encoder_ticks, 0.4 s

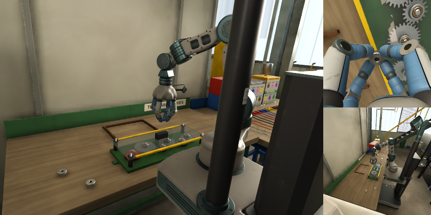R joints 67 -91 6 118 0 56 -93, 417 -20 121, 0 0 -100, -47 88 0, 22, tips 0 -20 157, 19 0 157, 0 21 157, -21 0 157. Torso joints 583. Base. Camera -290 505 443, 77 -56 -30, -57 -82 6
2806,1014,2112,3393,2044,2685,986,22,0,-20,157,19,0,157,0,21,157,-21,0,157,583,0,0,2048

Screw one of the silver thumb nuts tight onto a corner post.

2893,1113,2099,3410,2053,2684,694,7,0,-6,150,-2,0,145,-1,-1,145,2,0,144,583,0,0,2048
